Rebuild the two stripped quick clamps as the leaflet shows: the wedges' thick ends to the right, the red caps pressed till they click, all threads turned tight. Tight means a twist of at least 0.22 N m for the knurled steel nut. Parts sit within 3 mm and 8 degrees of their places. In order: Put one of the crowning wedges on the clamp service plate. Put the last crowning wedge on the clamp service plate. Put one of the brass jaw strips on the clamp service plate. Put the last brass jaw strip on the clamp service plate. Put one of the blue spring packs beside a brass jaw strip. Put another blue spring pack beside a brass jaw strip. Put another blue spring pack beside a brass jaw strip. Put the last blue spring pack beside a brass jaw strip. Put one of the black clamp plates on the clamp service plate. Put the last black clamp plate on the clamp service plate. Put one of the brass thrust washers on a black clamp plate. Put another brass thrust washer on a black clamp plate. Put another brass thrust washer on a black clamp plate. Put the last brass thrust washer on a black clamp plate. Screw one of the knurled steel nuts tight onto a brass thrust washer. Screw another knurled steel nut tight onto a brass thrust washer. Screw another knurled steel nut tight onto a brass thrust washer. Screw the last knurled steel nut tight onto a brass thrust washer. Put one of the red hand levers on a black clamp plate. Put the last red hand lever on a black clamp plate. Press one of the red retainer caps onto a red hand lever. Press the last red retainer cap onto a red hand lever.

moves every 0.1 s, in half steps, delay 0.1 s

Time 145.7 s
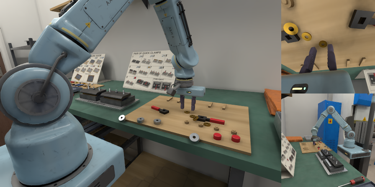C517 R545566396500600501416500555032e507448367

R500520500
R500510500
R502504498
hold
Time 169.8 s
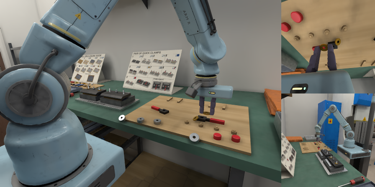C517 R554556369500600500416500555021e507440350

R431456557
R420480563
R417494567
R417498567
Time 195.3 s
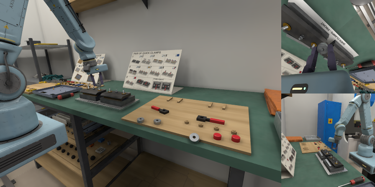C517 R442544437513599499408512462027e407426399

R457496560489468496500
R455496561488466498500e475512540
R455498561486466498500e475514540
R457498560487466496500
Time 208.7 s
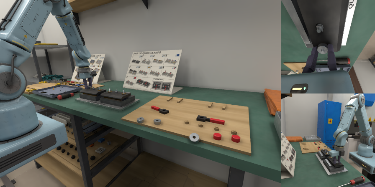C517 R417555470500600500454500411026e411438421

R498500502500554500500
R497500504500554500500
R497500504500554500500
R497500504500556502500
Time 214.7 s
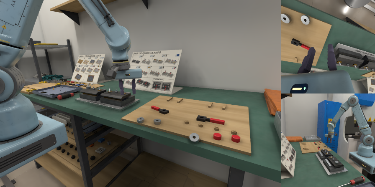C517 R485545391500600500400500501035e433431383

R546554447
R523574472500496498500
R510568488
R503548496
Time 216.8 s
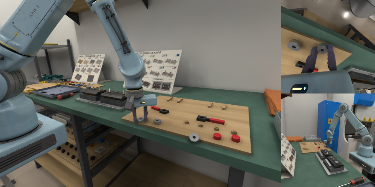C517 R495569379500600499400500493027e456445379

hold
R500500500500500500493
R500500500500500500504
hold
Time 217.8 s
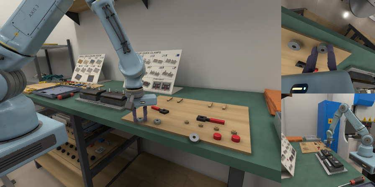C517 R495567379500600499400500493027e455444379

R492412513
R476416530500490500500
R461434550500480502500
R447458572500472502500
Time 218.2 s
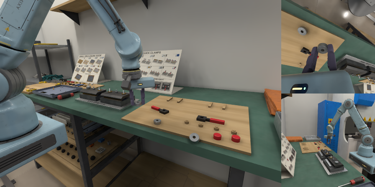C517 R493551382501600499401501490027e442435379

R439482583500468500500
R434492590500466500500
R434496590500466502500
R434496590502466502500
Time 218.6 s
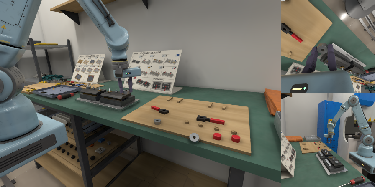C517 R480545399500600499405500467027e431430384

R434496588502468500500
R434494590500468500500e466496535
R433496592500466500500
R434496590500468500500
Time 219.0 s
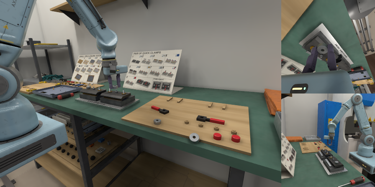C517 R466543418500600499417500445027e424428390

R432496588502468500500
R431496592502466500500
R434496588500466500500
R436496586500468500500
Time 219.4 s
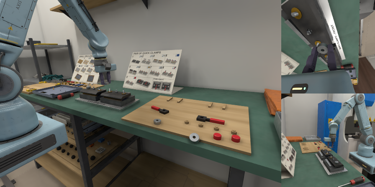C517 R451543438500600500433500426027e418429397

R442498579500470500500
R458506558500478502500
R473510536500488502500
R489508516502496500500
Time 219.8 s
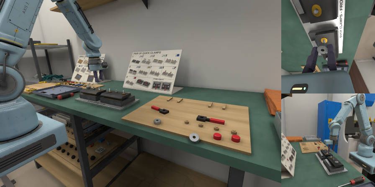C517 R439543454500600499451499413027e416431405

hold
hold
hold
hold
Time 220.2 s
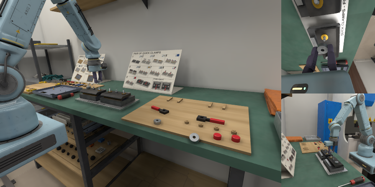C517 R438544456500600500452500412027e416432406

hold
hold
hold
R500498500
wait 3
R500512498
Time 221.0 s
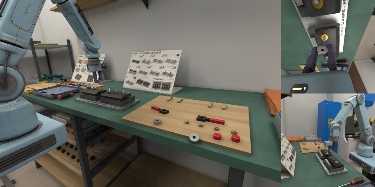C517 R438544456500600500452500412027e416432406

R500524498
R500528498
R498524498
R498520498
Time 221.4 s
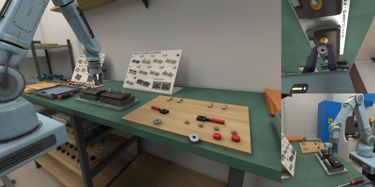C517 R438548456500600500452500412027e417433409

R500518500500502500500
R500516500498506500500
R498512502500512500500
R498510502500522500500
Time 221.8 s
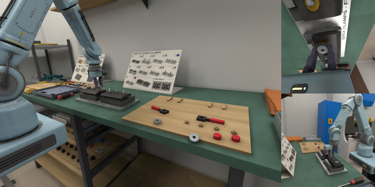C517 R438552456500600499449499414027e418435411

R498510502500530500500
R497508504500540500500
R495504503500544500500
R497504504500544500500
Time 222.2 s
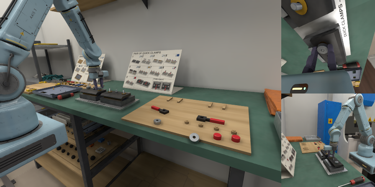C517 R437554456500600500429500429027e417436414

R497504504500540500500
R500504502500524500500
hold
hold
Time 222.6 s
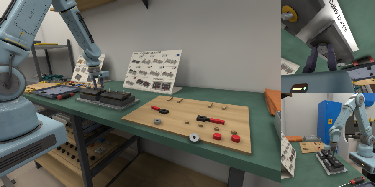C517 R437554457500600500415500447027e415436415

R495502515500500500510
R493502529
R504502535
R521500530
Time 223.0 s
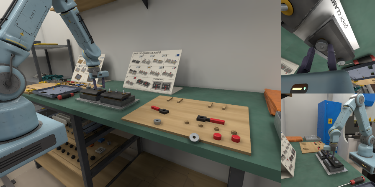C517 R435554461500600499415499448037e414437417

R533500520e512512512
R535500510e513510508
R534500494e514504498
R531500475e514498488
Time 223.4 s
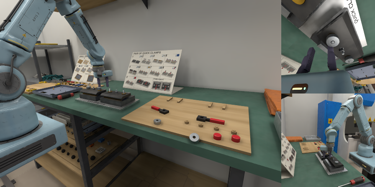C517 R441554465500600500415500447037e416439419

R523500461e513494484
R513500460e509492483
R494500464e498490486
R478500472
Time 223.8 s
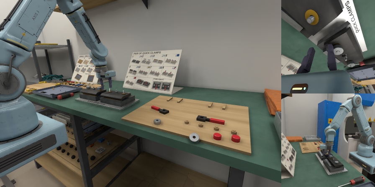C517 R446554458500600500415500448037e419438417

R469500480
R465502490
R464502508500498502500
R467500525
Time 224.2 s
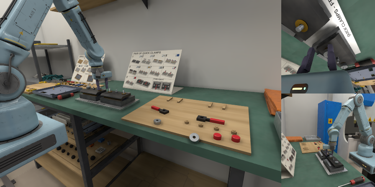C517 R440554454500600499415500448037e416436415

R477500539
R487500540
R504500535
R521500530
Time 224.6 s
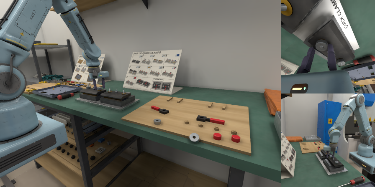C517 R435554461499600499415499447037e414437418

R533500520
R535500510
R534500494
R531500475
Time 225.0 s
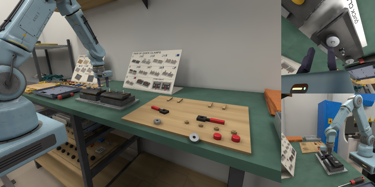C517 R441554465499600500415499447037e416439420

R523500461
R513500460
R494502464
R478500472
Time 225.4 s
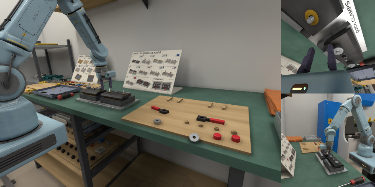C517 R446554458500600500415500448037e419438417

R469500480
R466500488
R464500508
R469500527
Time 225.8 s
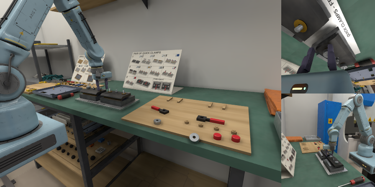C517 R440555454500600499415500448037e417436415

R477500539
R487500538
R504500533
R522500528
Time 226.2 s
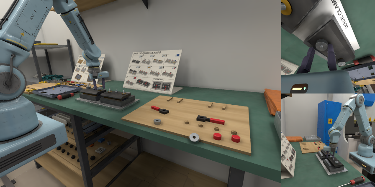C517 R435555461500600499415499447037e414437418

R533500522
R537500510
R534500494
R531500475
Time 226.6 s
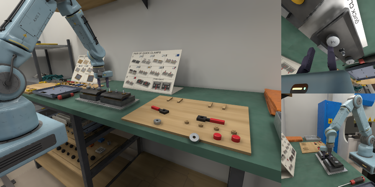C517 R441555465500600500415499447037e417439420

R529500460
R524500457
R501500460
R479500468
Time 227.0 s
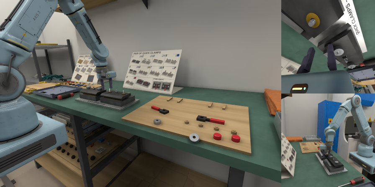C517 R447555457500600500415500447037e420439417

R466500476
R462500485
R462500508
R467500525
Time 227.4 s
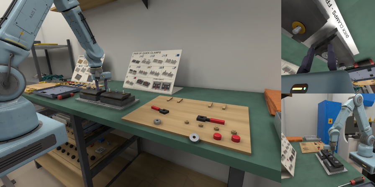C517 R439555453500600500415500447037e417436414

R482500521
R495500507
hold
hold
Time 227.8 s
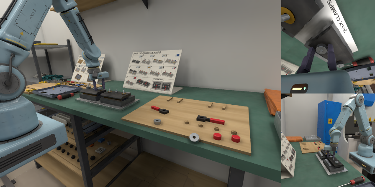C517 R436555457500600499415500447037e415436416

R505500495500454500500e509500493
R508500489500408500500
R512500490500388500500
R516500493500390500500
